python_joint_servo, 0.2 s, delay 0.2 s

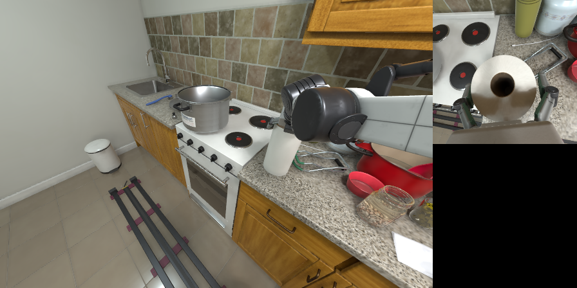R joints -24 -4 112 -24 55 -143, 609 163 1105, 65 -7 -75, -11 -99 0, 126. Torso joints 223. Base. Head 23 38. Camera 59 234 1412, 73 31 -61, 39 -92 0
arm.servo_j([-0.410, -0.066, 1.947, -0.411, 0.964, -2.492])
arm.gripper.move(0.126)
torso.move(0.223)
base.move(0.000, 0.000, 0.000)
head.move(0.402, 0.662)

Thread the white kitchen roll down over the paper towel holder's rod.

arm.gripper.move(0.103)
